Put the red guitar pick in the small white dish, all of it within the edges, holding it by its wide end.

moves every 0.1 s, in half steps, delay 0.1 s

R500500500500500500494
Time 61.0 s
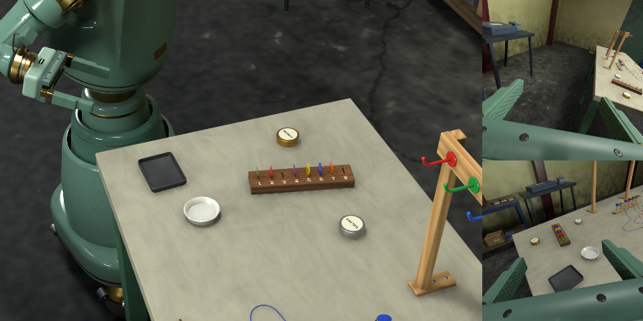C541 R439722554596525489491493401110e353754606 L558713738559515420419502441110e478758790

R512504500500498504500
R532510500502496510488
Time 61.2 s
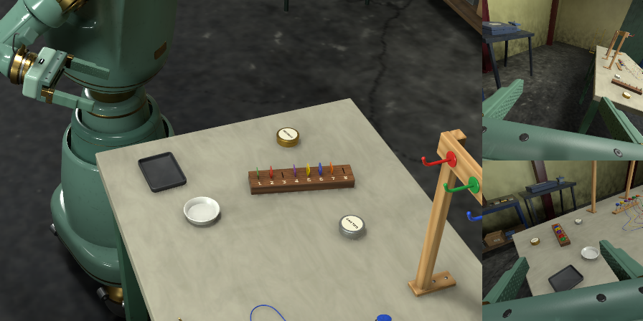C541 R439722554596526489491493401104e353754606 L558713738559515420419502441110e478758790

R556516497504494516500
R574522497504490520488
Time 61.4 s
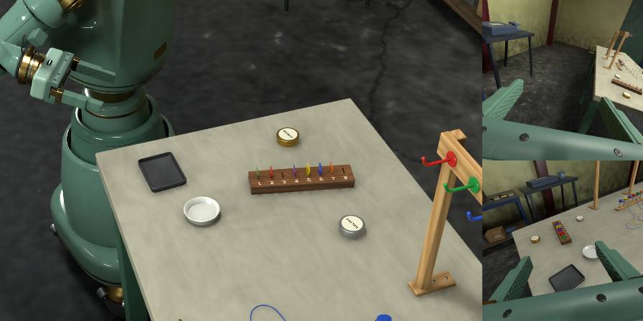C541 R444724554595530492493494400092e353753603 L558713738559515420419502441110e478758790

R584528497504490522500
R590530495502490522487
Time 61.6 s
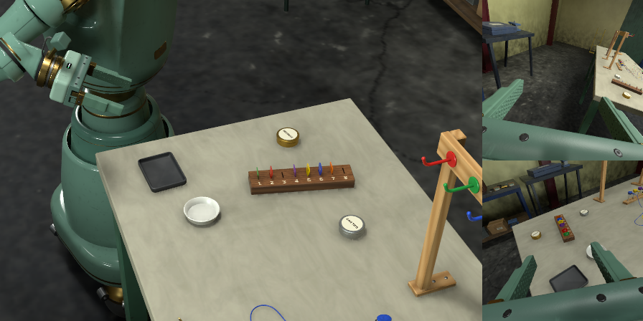C541 R453727554593538496498495400080e354749594 L558713738559515420419502441110e478758790

R592530495502490520500
R592530497502492520488
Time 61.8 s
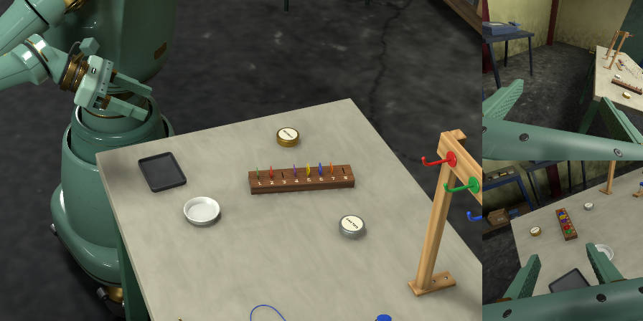C541 R463730553589545500503496400067e356743584 L558713738559515420419502441110e478758790

R592532497502494518500
R592532497502494514483
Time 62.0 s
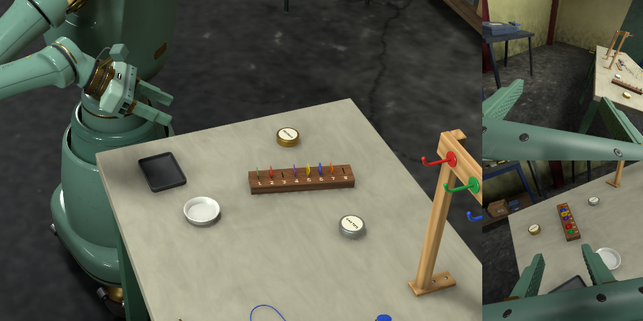C541 R473734553586552504506497400055e362737573 L558713738559515420419502441110e478758790

R590534495502494512500
R590536495500494512500
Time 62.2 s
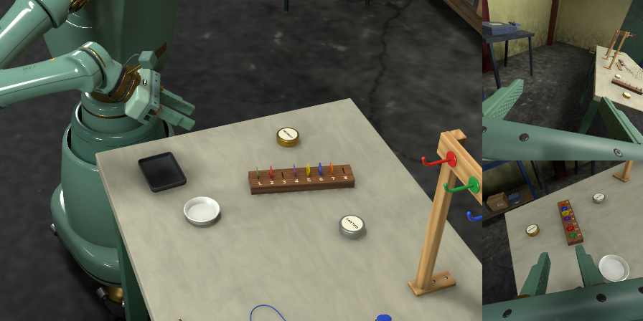C541 R486739553582557507509499400038e372727560 L558713738559515420419502441110e478758790

R590538497500496508500
R588540495500498506500
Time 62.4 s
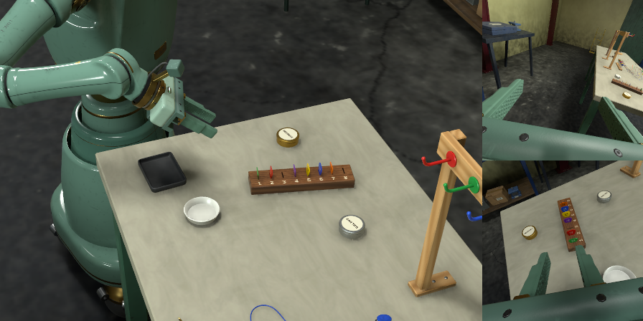C541 R494742553580560509511500401038e376722556 L558713738559515421419502441110e478758790

R578544493498498504500e592376461
R568546493498498502500e594404477
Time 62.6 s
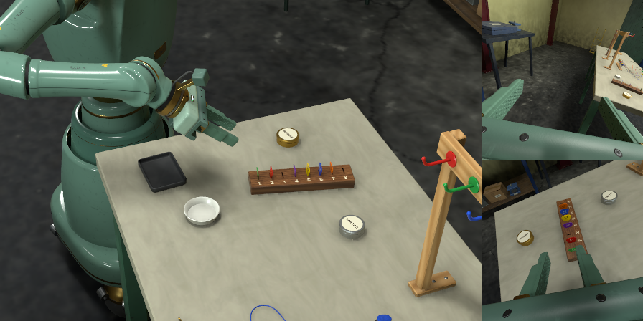C541 R505748552578562510513500401038e391701549 L558713738559515421419502441110e478759790

R552542497e580448487
R536534500500500500500e556476493
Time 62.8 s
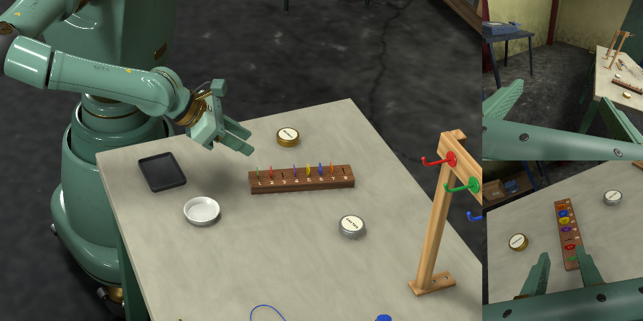C541 R512753552577563511513500401038e400695547 L559713738559515420419502441110e478758790

R518522502
R506508500
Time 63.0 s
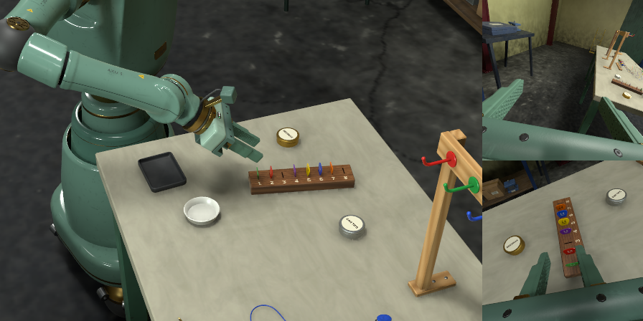C541 R514756553577563511514500401038e404694547 L558713738559515420419502441110e478758790

hold
L498498500
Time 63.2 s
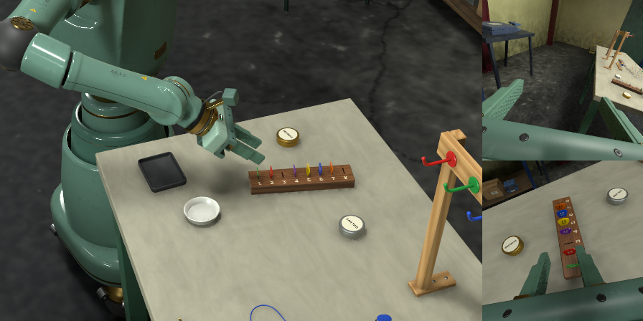C541 R514756552577563511513500401038e404694547 L558713738559515420419502441110e478758790

hold
R500500500
R502504500
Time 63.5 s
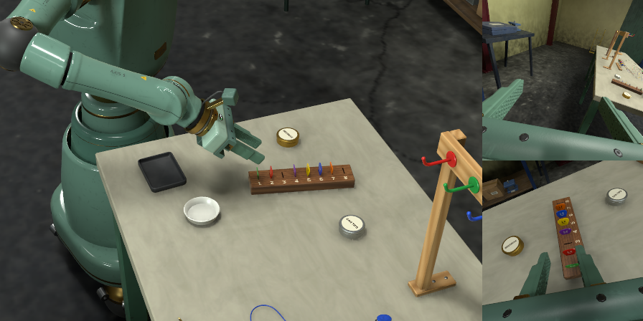C541 R514756552577562510513500401038e404694547 L558713738559515420419502441110e478758790

R506516496
R510528492500498500500
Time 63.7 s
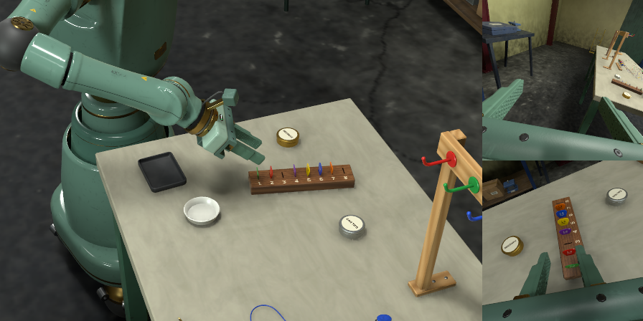C541 R515757552577562510513500401038e406694547 L558713738559515420419502441110e478758790

R516532492
R520530496
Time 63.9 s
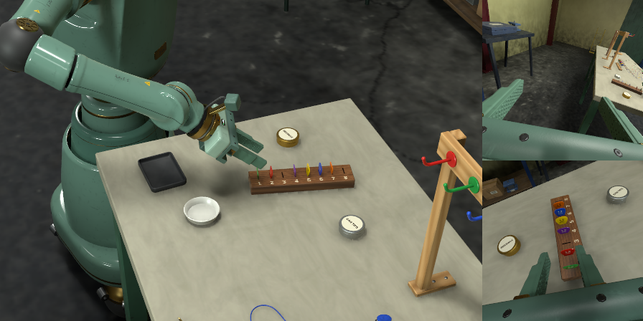C541 R516760552577563511514500401038e407695547 L558713738559515420419502441110e478758790

R522524500
R518518500498500500500
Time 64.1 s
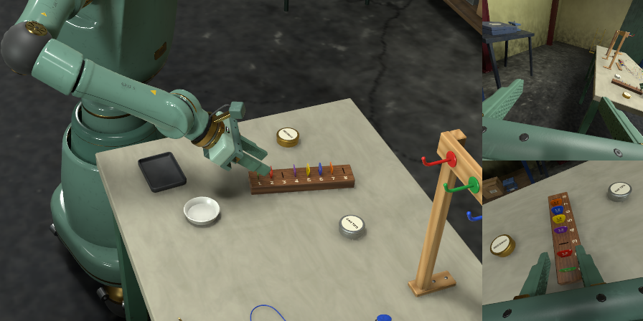C541 R519764551577563511514500401038e413696546 L558713738559515420419502441110e478758790

R514512500
R510506502
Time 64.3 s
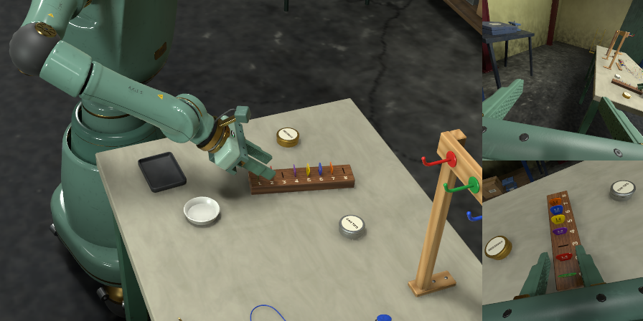C541 R521766551577563511514500401038e415696546 L558713738559515420419502441110e478758790

R504504502
R500500500
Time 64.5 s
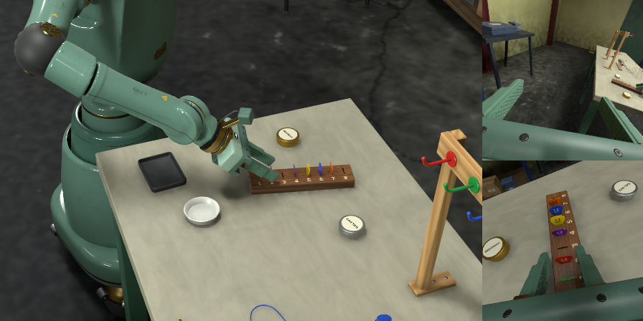C541 R522767551577563511514500401038e416696547 L558713738559515420419502441110e478758790

hold
R498498500500500500483
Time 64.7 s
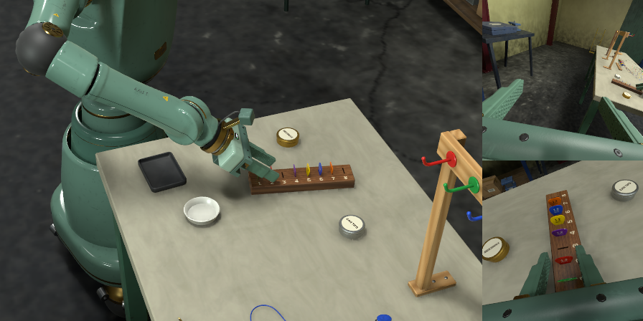C541 R522767552577563511514500401038e416696547 L558713738559515420419502441110e478758790

hold
hold
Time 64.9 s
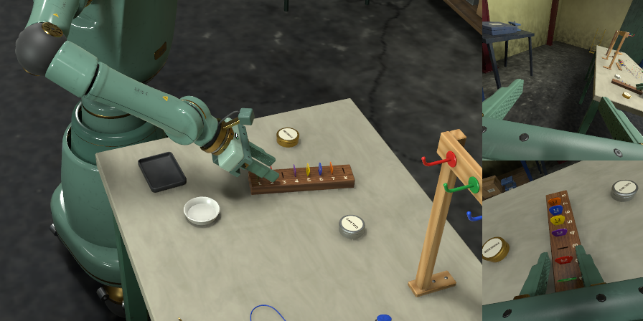C541 R522767551577563511514500401036e416696547 L558713738559515420419502441110e478758790

hold
hold
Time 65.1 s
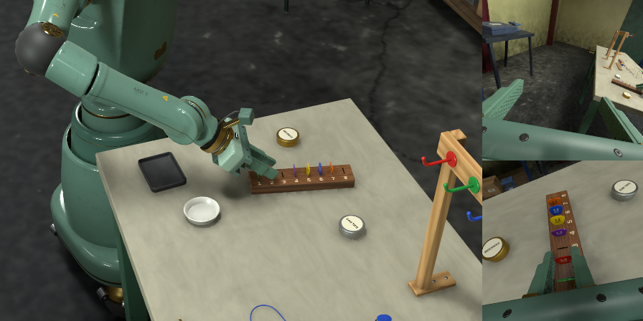C541 R522767551577563511514500401024e416696547 L558713738559515420419502441110e478758790

R500500500500500500495
hold
R500498500
hold
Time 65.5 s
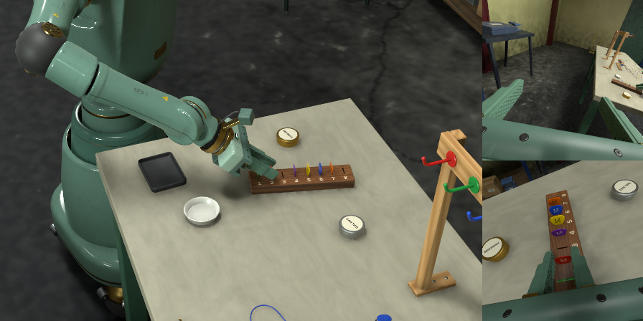C541 R522767551577563511514500401024e416696547 L558713738559515420419502441110e478758790

hold
hold
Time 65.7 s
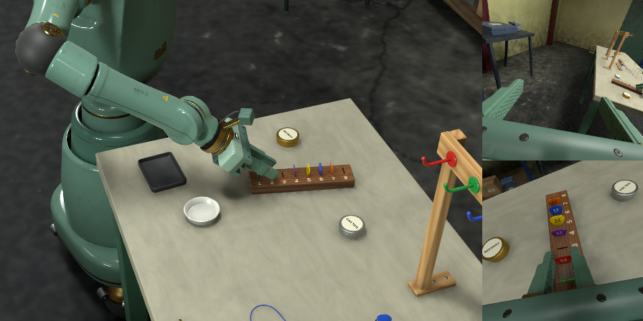C541 R522767551577563511514500401024e416696547 L558713738559515420419502441110e478758790

R500490500
R500480500
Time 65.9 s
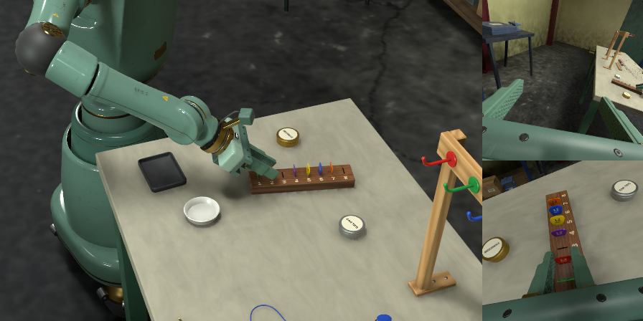C541 R522767551577563511514500401024e416696547 L558713738559515420419502441110e478758790

R498470500
R496462500
